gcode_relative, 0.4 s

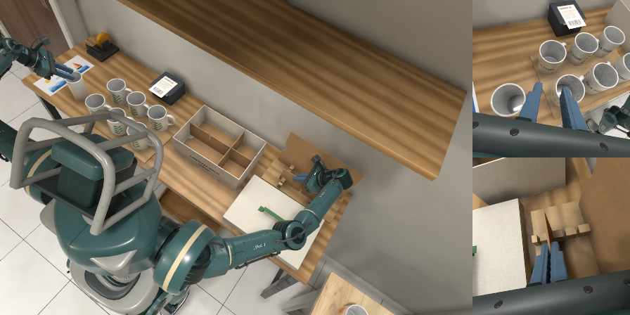R 578 -366 90, 5 64 -77, 100 -7 0, 2. L 407 609 215, 55 -40 -73, -59 -81 0, 28. Base. Camera -72 -333 1149, 48 18 -86, 51 -85 11

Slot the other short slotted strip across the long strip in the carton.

T1 G91 G1 X-1.9 Y-0.6 Z64.8 A0.0 B0.0 C0.0 S0.2
